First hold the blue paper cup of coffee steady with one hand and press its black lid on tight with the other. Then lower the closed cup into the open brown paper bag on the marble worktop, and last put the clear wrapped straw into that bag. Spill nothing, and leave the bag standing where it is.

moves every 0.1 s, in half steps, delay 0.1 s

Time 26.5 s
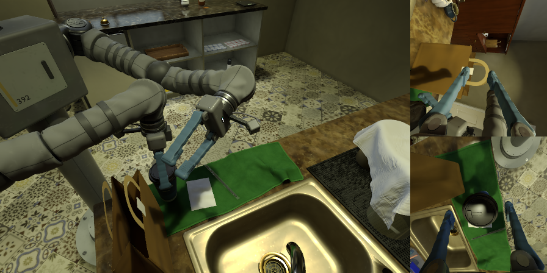C543 R463637355499599489470510595124e395577313 L481586317443528423472405486045e459588423

R501520498 L491484467499490527500
L494488476499492521500
hold
hold
hold
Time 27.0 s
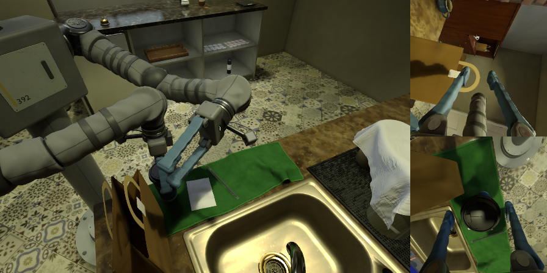C543 R463640354499599489470510595124e395580313 L480584312444518419490402485045e456592419

hold
R501500503500500500460
R503500503500500500460
R503500503500500500460
R502500501
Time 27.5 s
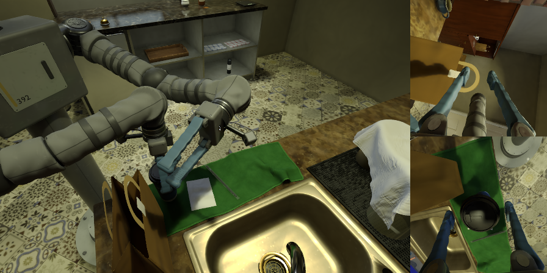C543 R463640355499599489470510595124e395580314 L480584312444518419490402485045e456592419

hold
R501498498500500500472
R501490498
R500476500
R500452500498500499500
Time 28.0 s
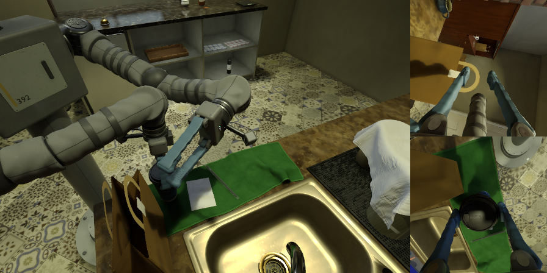C543 R463640354499599489470510595092e395580314 L480584312444518419490402485045e456592419

R497430503
R490406505492500497500
R478392507487500495500
R469380510479500493500
R459376513475500493500
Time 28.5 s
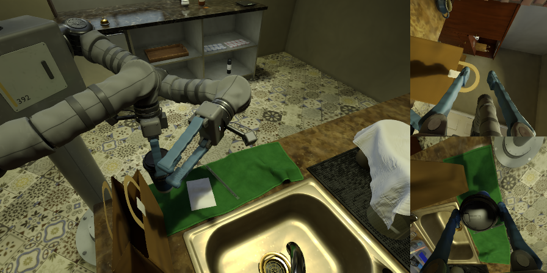C543 R461623355502599484470516594092e396570313 L480584312444518419490402485045e456592419

R452374515470500494500 L494500500
R450374516469502493500 L487500502
R449378512465502492500e491386531 L474500501
R452380509464500489500e482376538 L463498504
R453384502462500488500e473368546 L450498503
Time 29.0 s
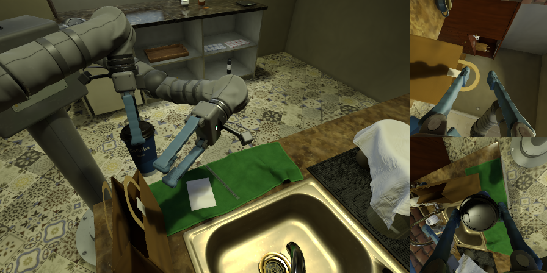C543 R451597358508592462473539588092e394546316 L477584312444518419490402485045e455594419

R454386498460500488500e465364551 L443498505
R455396495459502490500 L443498505
R462408493463500491500 L450500503
R470428496471500492500 L463498504
R480448495479500495500 L474500501
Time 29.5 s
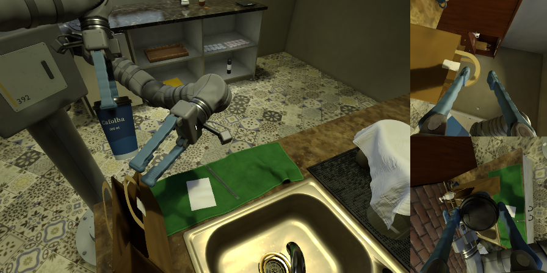C543 R441575357516577438477564573092e388520326 L466583312444518419490402485045e452606422

R488470498 L485500501
hold
hold
R500498500498500499500
hold
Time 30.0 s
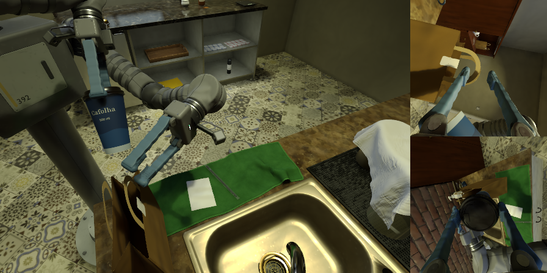C543 R439570356517572433478569569092e384513330 L463583313444518419490402485045e451608423

R501500498 L499500497
R505502485 L493502491
R510506467 L484504479500500500463
R514510448 L473506467
R518512436 L470508460
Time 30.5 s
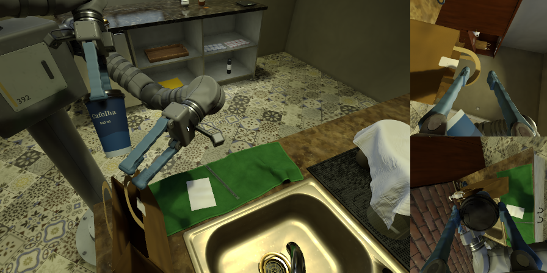C543 R440571353517572433478569569092e384513328 L462584311444518419490402485045e450608422

R518512436 L474508465
R517510440 L483506477
R516508450 L491502488
R514506454
R513504458498500499500
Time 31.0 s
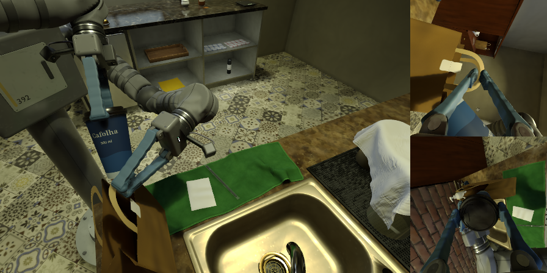C543 R445573340517572433478569569092e382517320 L458585305444518419490402485005e448608418

R511504457 L500500500
R511504457
R513506458
R516512461501500504500 L506500502
R518522466500500511500 L511500504
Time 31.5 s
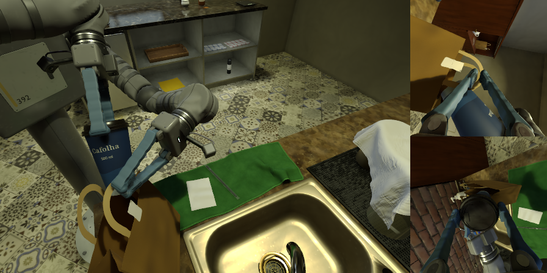C543 R447575331517572433478569569092e380519314 L458585305444518419490402485005e448608418

R521532469501502520500 L519500507
R523540472502502524500 L524502509500500500495
R523540476501500526500 L531502509
R523538478501500526500 L536506511
R519530483503500522500 L546508514
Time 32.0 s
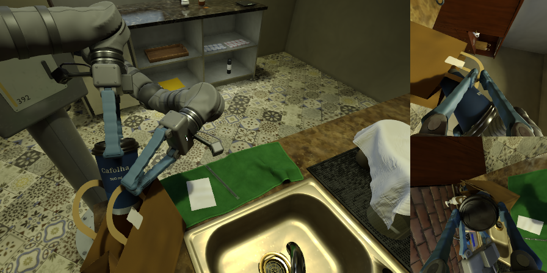C543 R452582325505575434468564570092e384524315 L463585306444518419490402485003e449606418

R515524486504502518500 L555514518
R515520488503502516500 L564518518
R512516489503502516500 L565520519
R511514487503502516500 L562520518
R512512483505502515500 L556518516
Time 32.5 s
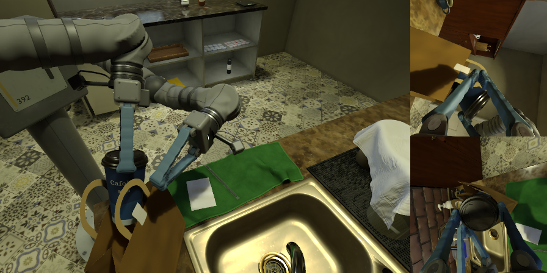C543 R456588322493577436461557572092e389527320 L475589310444518419490402486000e454600420

R513508475509504512500 L540514512
R513502469510504508500 L527512508
R511500464511504504500 L513508505
R510500461512504502500 L508508503
R508508458511504500500
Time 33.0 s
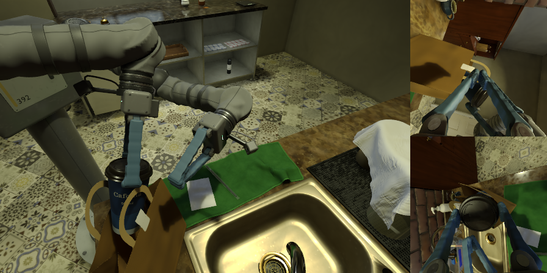C543 R458589316485580442459548577092e391530321 L482591312444518419490402486000e456593419

R504512459512502496500 L503504499
R499516461510502489500
R491518467511502481500
R486522474511502474500 L500500500
R483520481513500471500
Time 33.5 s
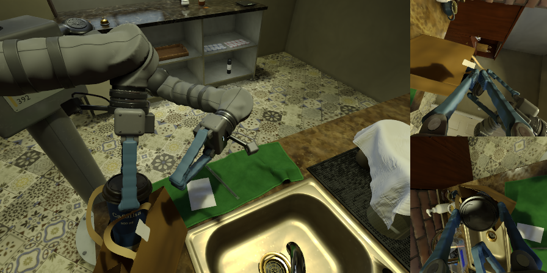C543 R459593308490586450463544582092e388534313 L482592312444518419490402485000e456592419

R483518483512500472500
R485514488511500476500
hold
R497502497503502492500
R500498500
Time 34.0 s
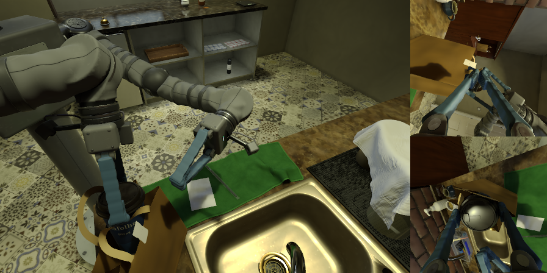C543 R456596304506590457471542586092e377540297 L482592312444518419490402485000e456592419

hold
hold
hold
R501494504499500504500 L498498499500500500510
R504488508496500505500 L497494497500500500518
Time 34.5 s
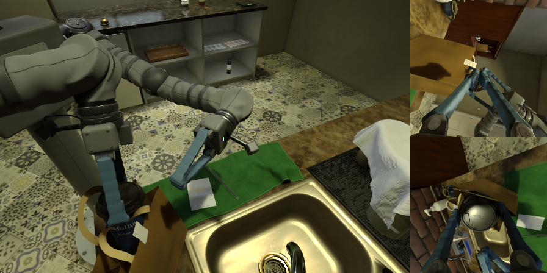C543 R456597304506590457472543586092e377540296 L482592312444518419490402485000e456592419

R506482513492498510500 L496490494
R508476518491498514500 L496486494500500500525
R507474522488498515500 L494484492
R508474526489500513500 L494482492500500500509
R506476532488500511500 L493482491
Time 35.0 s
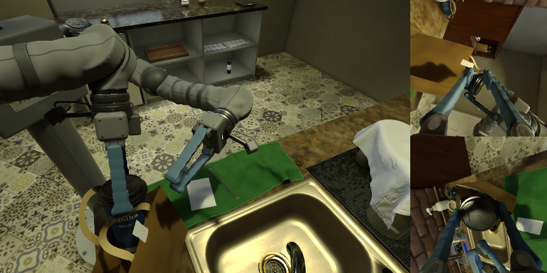C543 R457593308499588452467545583092e381536303 L482590311444518419490402485031e456591419

R502478537488498511500 L493482491500500500509
R499478540487498508500 L494484492
R497480539486498504500 L494484492
R495480537487498500500 L494486492
R492482535489498496500 L496488494
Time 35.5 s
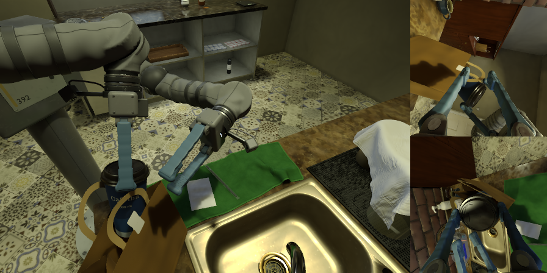C543 R457588315495583444464551578092e386530313 L480586309444518419490402485044e456589417

R490482535489498494500
R486480533489498490500
R485476531490498486500
R482474527493498483500
R484476522495498483500
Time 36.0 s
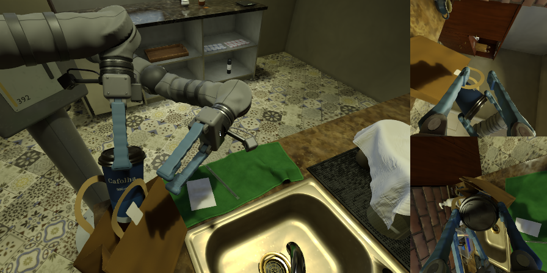C543 R454585322501578438466559574092e386526315 L480585309444518419490402485044e456589417

R488480517496498488500
R492488510 L500500500
hold
hold
R500498500498500499500
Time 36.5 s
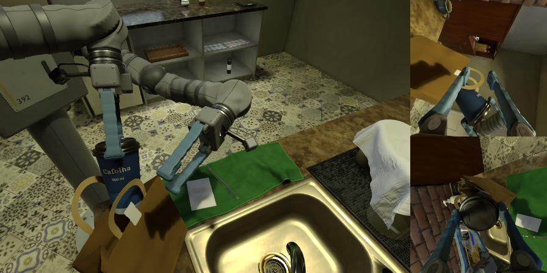C543 R452582325507577437470562572092e383524314 L480585309444518419490402485044e456589417

hold
hold
hold
L485498488500502500500
L466496475500504500500
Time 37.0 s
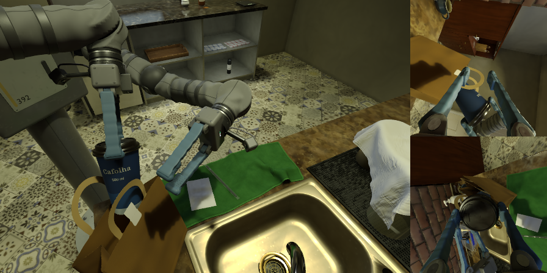C543 R452582325508577436470563572092e383524314 L480585309444518419490402485044e456589417

L441492458500508500500e474504465
L422490445500510500500
L414490444500512500500
L416494449500512500500
L424498462500514500500
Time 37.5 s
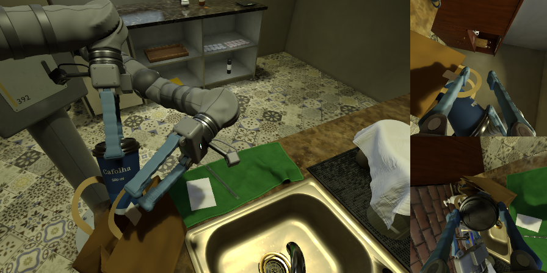C543 R452582325507577436470563572092e383524314 L466583299439518423489402486044e451589410

L434500472498514499500
L447502481500512500500
L460502486500508500500
L477500492
hold
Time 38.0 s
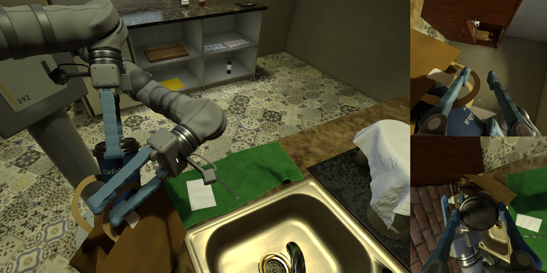C543 R452582325507577436470563572092e383524314 L454584293433518428488402487044e446587404

hold
L499500502500502500460
L499500502500502500460
L500500500500500500460
L500500500500500500460
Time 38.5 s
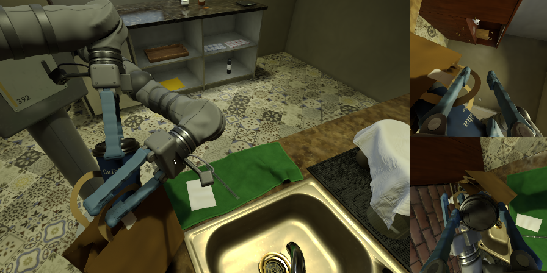C543 R452582325507577436470563572091e383524314 L453584293432518429488402487033e446587403

L500500500500500500479
hold
hold
hold
hold
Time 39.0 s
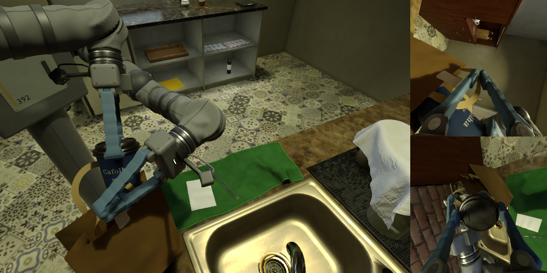C543 R452582325507577436470563572091e383524314 L453584293432518429488402487001e446587403

hold
hold
L507500505500498500500
L517500512500496500500
L532502522500492500500
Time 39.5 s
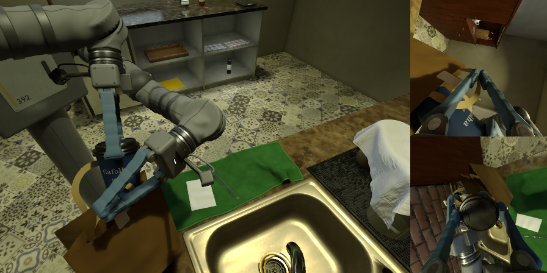C543 R452582325507577436470563572091e383524314 L454584293432518429488402487001e446587403

L546502531500488500500
R500500500 L556506539500486500500
R501502498 L559506544500484500500
R501504496 L558512546499482502500
R501506496497500501500 L557514548499480502500e510560550
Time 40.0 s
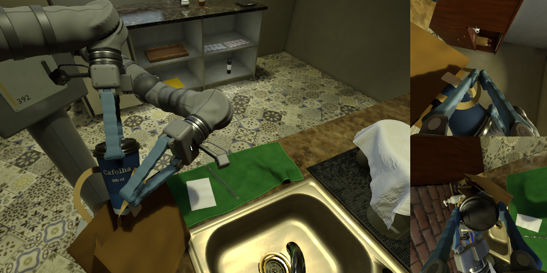C543 R452582325508577436470563572091e383524313 L464584301439518423489402486001e450594411

R501506496 L555518549500478500500
L554520551500478500500
R501502498499500502500 L552520550500478500500
L547520547500480500500
L538516537500484500500
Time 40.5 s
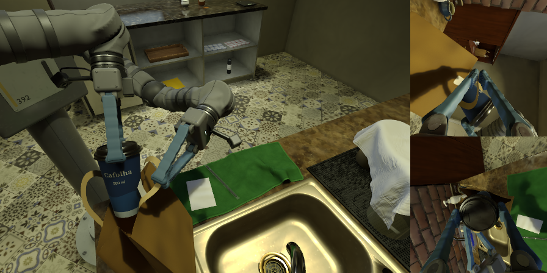C543 R453583324507577436469563572091e383525313 L475588312453518414492402484001e452606422

R500500500 L527512526500488500500
L516506514
hold
hold
hold
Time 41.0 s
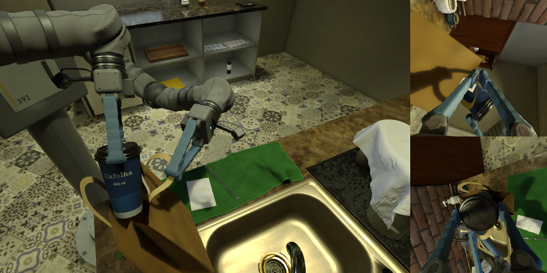C543 R453584324507577436469562572091e384525313 L480590316459518411493402484001e452612428

hold
hold
hold
hold
R500494500 L500498500
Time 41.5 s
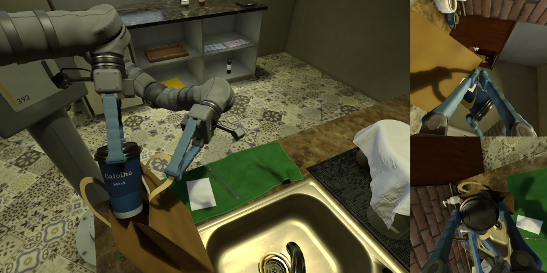C543 R453584324507577436469562572091e384525313 L480590316459518411493402484001e452611428

R500490500 L499494497
R499484497 L499488496
R499480496 L498482495
R499476496 L498478493
R499474496 L498476493
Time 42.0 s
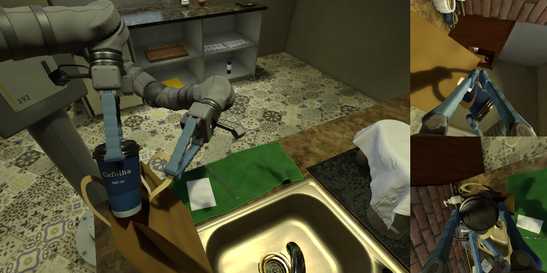C543 R453581323507577436469562572091e383524314 L480588315459518411493402484001e452610427

R499474496 L498476493
R499476496 L500478494
R499480496 L499482496
R501486496 L499486496
R501490498
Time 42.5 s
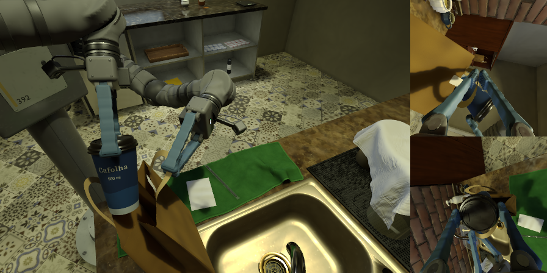C543 R453577322506577436469562572091e382521314 L480583314459518411493402484001e453607426

L500496500
hold
hold
L500500500
hold
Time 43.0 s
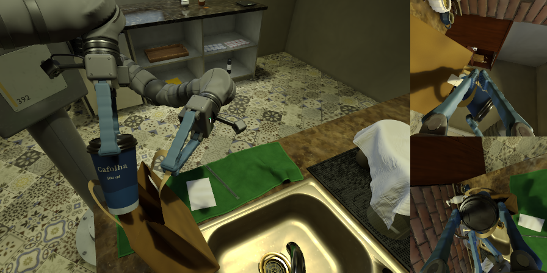C543 R453576322507577436469562572091e381521314 L480583314459518411493402484001e453607426

hold
R494490511499500497500 L498498499
R489478526500500494500 L496498499
R480462550500500489500 L492494499
R472454573498500487500 L490492499
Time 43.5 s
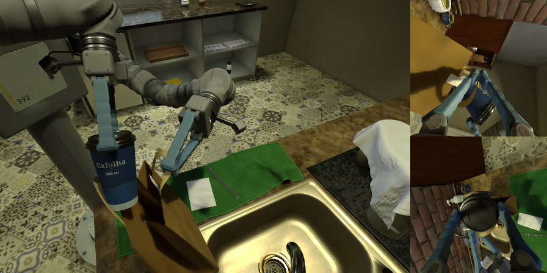C543 R452574324508577436471563572091e381520315 L479582314459518411493402484001e453607426

R465454594498500489500 L486490497e492508493
R460460607498500489500 L482488496
R460470611497500490500 L476486491
R462476606498500493500 L472484490
R470482585498500495500 L468486489
